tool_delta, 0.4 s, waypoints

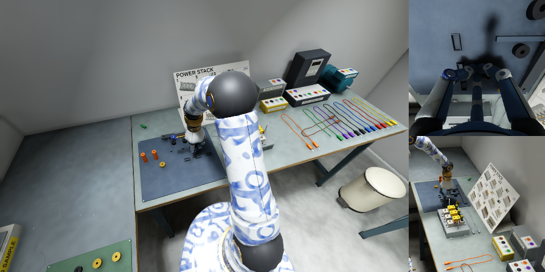R -44 666 492, -1 100 0, 23 0 97, 0, tips 0 -7 147, 7 4 147, -6 4 147. Base. Camera 690, 0 76 65, 100 0 0

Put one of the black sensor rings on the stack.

R500525489500500500500t500504498i494497497m506497496 B500500500
